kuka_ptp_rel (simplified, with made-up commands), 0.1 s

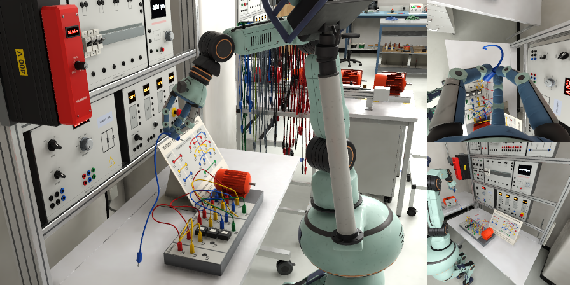R joints -50 -7 96 -11 50 79, 350 363 503, 40 41 -82, 85 -50 16, 5, tips 0 -22 145, 5 -1 147, -5 1 148. Torso joints 219. Base. Camera -141 1335 881, 33 -87 -36, -94 -34 -3

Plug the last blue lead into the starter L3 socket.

PTP_REL {A1 -0.56, A2 0.96, A3 3.14, A4 -1.40, A5 -3.91, A6 1.96}
GRIP(19.0)
